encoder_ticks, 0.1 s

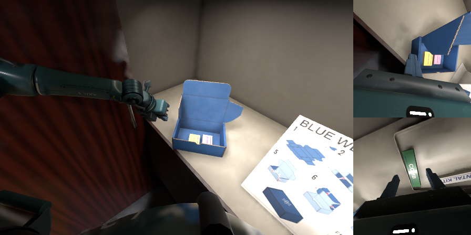R joints 93 72 -114 67 -70 65 -147, 472 -537 64, 13 15 -98, -67 -71 -20, 71. L joints 104 48 -119 109 -107 41 -113, 522 152 129, 45 -31 -84, -14 -95 27, 0. Torso joints 490. Base. Head 12 42. Camera 110 17 524, 72 15 -67, 20 -98 0
3102,2865,756,2812,1252,2784,371,71,3228,2591,696,3294,827,2512,759,0,490,0,0,2048,2179,2530

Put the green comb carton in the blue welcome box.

3065,2848,744,2793,1271,2740,356,61,3228,2592,695,3295,827,2512,759,0,490,0,0,2048,2179,2530
